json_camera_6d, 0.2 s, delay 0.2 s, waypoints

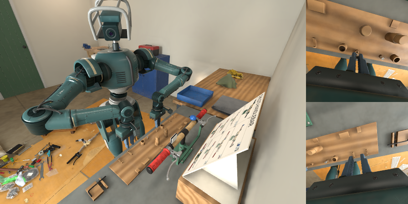R -118 212 704, 0 87 49, -64 38 -67, 22. L 31 154 942, 0 87 49, -64 37 -67, 8. Base. Camera 656, 0 -87 -49
{"right": {"position": [-0.118, 0.212, 0.704], "rotation": [0.768, 0.318, -0.556, -0.641, 0.376, -0.669], "gripper": 0.022}, "left": {"position": [0.031, 0.154, 0.942], "rotation": [0.767, 0.310, -0.561, -0.641, 0.375, -0.670], "gripper": 0.008}, "base": [0.000, 0.000, 0.000]}

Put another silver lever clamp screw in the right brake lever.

{"right": {"position": [-0.088, 0.196, 0.752], "rotation": [0.768, 0.321, -0.555, -0.641, 0.380, -0.667], "gripper": 0.022}, "left": {"position": [0.081, 0.102, 0.912], "rotation": [0.768, 0.312, -0.559, -0.640, 0.368, -0.674], "gripper": 0.000}, "base": [0.000, 0.000, 0.000]}
